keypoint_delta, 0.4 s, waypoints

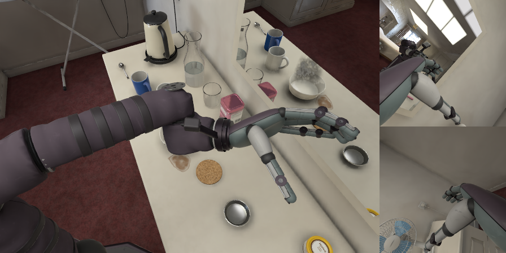R 53 624 -619, 84 -9 53, 54 12 -83, 114, tips 15 -24 137, 21 109 141, 4 109 141, -13 110 136, -28 111 118. L 181 319 150, 64 -6 -77, -71 34 -62, 114, tips 15 24 137, 21 -109 141, 4 -109 141, -13 -107 136, -28 -110 119. Camera 796, -4 82 58, 100 5 0

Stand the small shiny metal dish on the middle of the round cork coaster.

R502500500499500501500500501 L502500501t500500500i502500500m502500500r503576440l505579446
